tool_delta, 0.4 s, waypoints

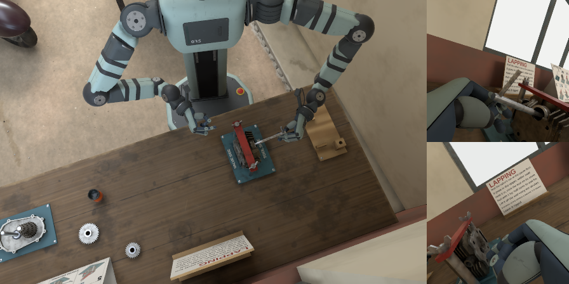R -27 1235 454, 97 17 -16, -16 2 -99, 0, tips 17 37 67, 15 40 104, 5 37 62, -8 34 55. L 202 1229 413, -91 30 -30, -23 24 94, 0, tips 12 -52 97, 18 -35 103, 4 -24 94, -9 -37 47. Base. Camera 1335, -2 95 31, 100 2 0

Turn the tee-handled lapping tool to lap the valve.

R501497499500500500500t500500500i500499500m500500500r500500500 L509510496501503407500t506481485i496514491m500501499r500501500 B500500500
